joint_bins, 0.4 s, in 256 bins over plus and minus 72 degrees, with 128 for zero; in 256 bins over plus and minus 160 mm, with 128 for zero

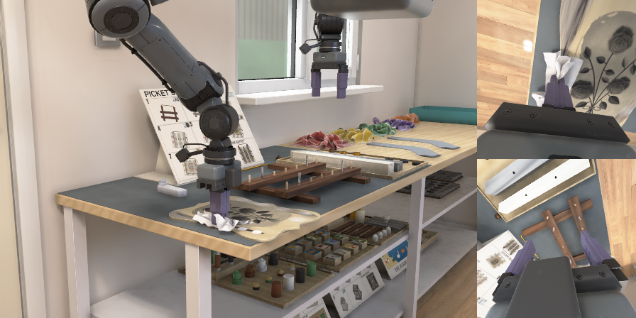R joints 95 103 -106 128 -82 -8 -130, 254 -480 252, 0 0 -100, -91 42 0, 94. L joints 65 26 -120 107 -56 -32 -20, 277 123 19, 0 0 -100, -10 -99 0, 3. Torso joints 593. Base. Camera -278 1056 354, 47 -86 -19, -88 -48 0

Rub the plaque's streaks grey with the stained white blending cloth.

128 128 128 128 128 128 128 254 125 129 127 133 128 123 131 11 128 128 128 128
